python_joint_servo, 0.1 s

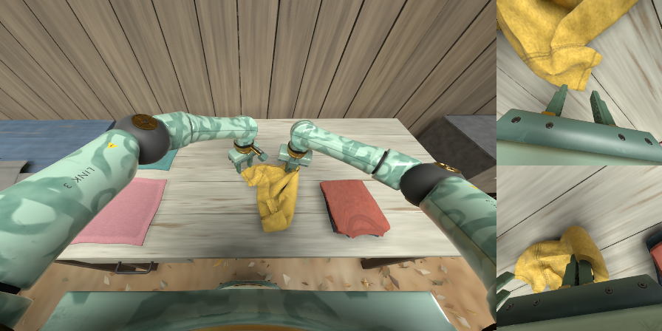R joints 66 29 -76 81 87 -94 -86, 540 -165 842, 14 1 -99, -25 -97 -4, 4. L joints 87 -4 -119 48 122 -74 109, 553 16 832, 2 1 -100, -61 79 0, 44. Torso joints 351. Base. Head 0 52. Camera 137 -1 1380, 61 0 -79, 0 -100 0
right.servo_j([1.145, 0.509, -1.331, 1.422, 1.510, -1.645, -1.496])
right.gripper.move(0.004)
left.servo_j([1.518, -0.065, -2.082, 0.831, 2.132, -1.287, 1.908])
left.gripper.move(0.044)
torso.move(0.351)
base.move(0.000, 0.000, 0.000)
head.move(-0.001, 0.909)

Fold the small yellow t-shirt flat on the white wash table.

right.servo_j([1.145, 0.509, -1.330, 1.421, 1.510, -1.644, -1.499])
right.gripper.move(0.000)
left.servo_j([1.434, -0.173, -2.047, 0.588, 2.141, -1.322, 1.764])
